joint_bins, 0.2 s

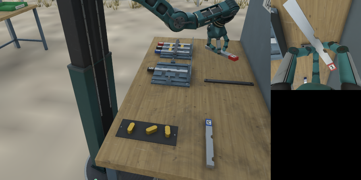R joints -43 43 60 30 -113 59, 445 396 159, 21 12 -97, 97 -18 19, 17, tips 0 -10 147, 27 15 154, -9 5 148. Torso joints 840. Base. Camera 615 -738 651, -44 70 -56, 86 51 -4

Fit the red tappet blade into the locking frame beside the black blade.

117 130 124 103 128 80 4 128 128 128 128 128 128 128 128 128 128 128 128 128
